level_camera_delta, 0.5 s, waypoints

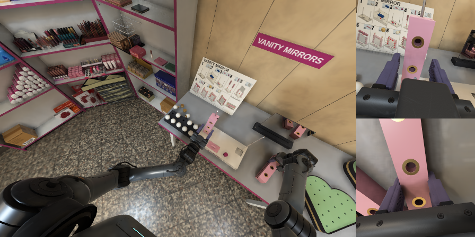R 609 802 115, 0 100 0, -62 0 78, 43. L 178 671 301, 61 0 79, 79 0 -61, 56. Base. Head 29 61. Camera 835, 0 87 49, 100 0 0

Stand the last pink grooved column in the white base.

R486449510504499497490 L500500500 B500500500
